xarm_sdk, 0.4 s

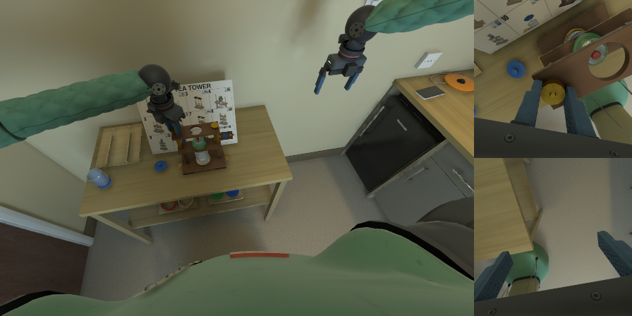R 662 -476 338, 0 0 -100, 0 -100 0, 110. L 657 116 247, 1 0 -100, -67 -74 0, 29. Base. Camera 133 -17 806, 54 -11 -84, -19 -98 0
right.set_servo_cartesian([662.0, -475.9, 338.3, -179.8, 0.1, 0.0])
right.set_gripper_position(850)
left.set_servo_cartesian([656.9, 115.7, 247.3, -179.9, -0.4, -41.9])
left.set_gripper_position(223)
base.move(0.0, 0.0, 0.0)

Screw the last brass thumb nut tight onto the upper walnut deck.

right.set_servo_cartesian([661.9, -475.8, 338.4, -179.9, 0.1, 0.0])
left.set_servo_cartesian([656.3, 116.2, 247.0, -180.0, -0.4, -92.2])
left.set_gripper_position(0)
